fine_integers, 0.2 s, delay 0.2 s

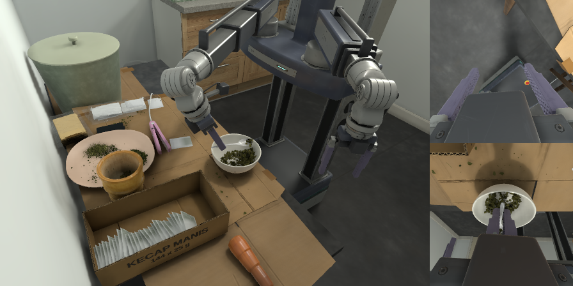R 549 279 112, -46 8 -89, -16 -99 -1, 5. L 311 505 85, 0 0 -100, 79 -62 0, 80. Camera 884 750 608, -42 -63 -65, -85 53 4
54877,27885,11190,-29997,2375,7382,522,31129,50548,8452,28237,13749,29,8000

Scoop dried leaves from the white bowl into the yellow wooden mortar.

54893,27896,11415,-29951,2431,7665,594,31111,50562,8434,28241,13751,31,8000
